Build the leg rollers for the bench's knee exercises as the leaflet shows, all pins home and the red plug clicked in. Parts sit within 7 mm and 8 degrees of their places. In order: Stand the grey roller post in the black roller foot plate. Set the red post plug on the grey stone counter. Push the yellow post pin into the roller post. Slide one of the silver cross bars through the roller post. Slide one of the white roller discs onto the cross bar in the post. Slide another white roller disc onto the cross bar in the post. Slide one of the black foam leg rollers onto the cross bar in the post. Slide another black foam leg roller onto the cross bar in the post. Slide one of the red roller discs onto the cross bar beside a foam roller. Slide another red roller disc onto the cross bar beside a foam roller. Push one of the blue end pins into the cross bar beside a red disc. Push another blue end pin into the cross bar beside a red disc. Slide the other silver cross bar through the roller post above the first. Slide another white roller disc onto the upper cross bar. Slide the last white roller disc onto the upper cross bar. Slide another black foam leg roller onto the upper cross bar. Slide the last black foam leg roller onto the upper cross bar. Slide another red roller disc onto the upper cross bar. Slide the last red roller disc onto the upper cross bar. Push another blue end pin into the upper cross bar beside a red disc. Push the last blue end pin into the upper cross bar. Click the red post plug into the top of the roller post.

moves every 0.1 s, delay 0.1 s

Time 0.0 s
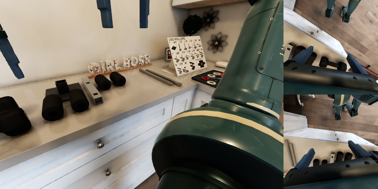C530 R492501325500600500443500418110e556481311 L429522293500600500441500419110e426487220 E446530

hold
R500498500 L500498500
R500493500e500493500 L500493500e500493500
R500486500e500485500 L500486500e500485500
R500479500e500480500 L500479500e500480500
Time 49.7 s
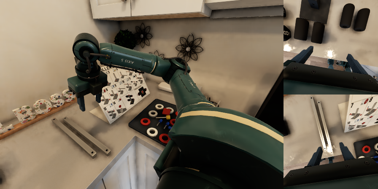C530 R450564339477596517558500581056e531536353 L384564232477596517558500581110e393533151 E446530

B501499473
B501498463
B501497455
B501497447
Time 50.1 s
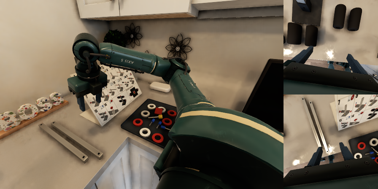C530 R451564339477596517558500581056e529536354 L384564232477596517558500581110e394533149 E446530

B502497440
B502497434
B502496429
B502496424
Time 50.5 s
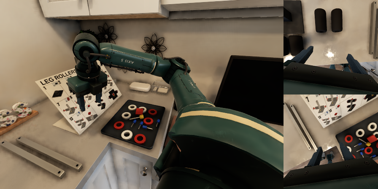C530 R451564339477596517558500581056e527536354 L384564232477596517558500581110e395533148 E446530

B502495420
B502495417
B502496418
B502496417
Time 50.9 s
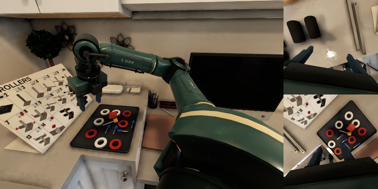C530 R451564339477596516558500581056e527536354 L384564232477596517558500581110e395533147 E446530

B502496418
B502495420
B502496425
B502496429
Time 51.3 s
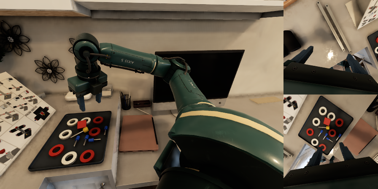C530 R451564339477596516558500581056e527536354 L384564232477596517558500581110e395533147 E446530

B502497435
B502497442
B501497448
B501497457
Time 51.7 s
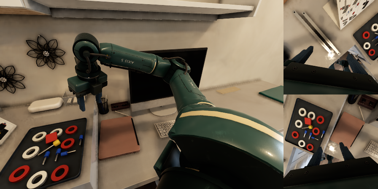C530 R450564339476596516558500581056e528536354 L384564232477596517558500581110e394533148 E446530

B501498466
B501499475
B500499483
hold
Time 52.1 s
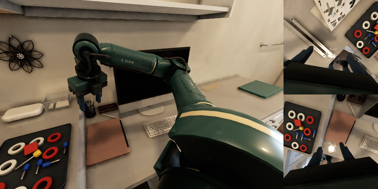C530 R450564339477596516558500581056e530536353 L384564232477596517558500581110e393533150 E446530

hold
hold
hold
hold
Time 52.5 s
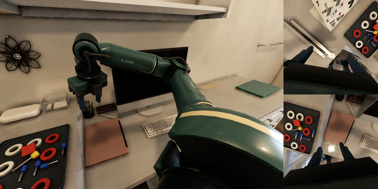C530 R450564339477596517558500581056e531536353 L384564232477596517558500581110e393533151 E446530

hold
E508502
E531507
E564514
E598521
